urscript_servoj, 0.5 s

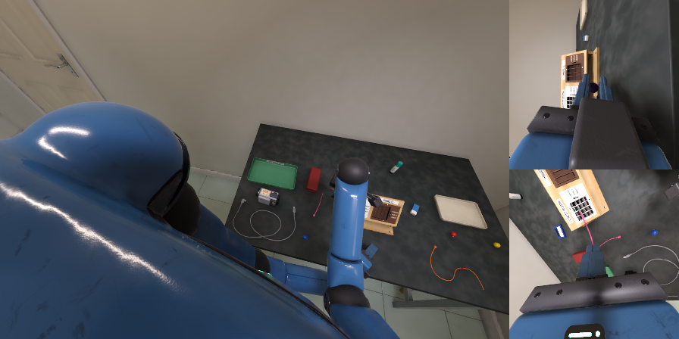R joints -33 24 101 -16 -110 -69, 544 23 233, 35 -7 -94, -94 -10 -34, 0. L joints -56 15 56 -88 -40 13, 519 -177 56, 93 -23 -28, -28 4 -96, 18. Torso joints 739. Base. Camera 86 47 855, 44 37 -81, 65 -76 0
servoj([-0.5825, 0.4258, 1.7635, -0.2712, -1.9175, -1.2030]) # right
rq_move(255) # right
servoj([-0.9783, 0.2546, 0.9696, -1.5402, -0.7068, 0.2348]) # left
rq_move(205) # left
set_torso([0.739])
set_base([0.000, 0.000, 0.0000])

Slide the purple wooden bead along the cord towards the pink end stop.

servoj([-0.4127, 0.4147, 1.5983, -0.1052, -1.8995, -0.9902]) # right
servoj([-0.9768, 0.2597, 0.9598, -1.5463, -0.7055, 0.2421]) # left
rq_move(254) # left
set_base([0.000, 0.000, -0.0001])
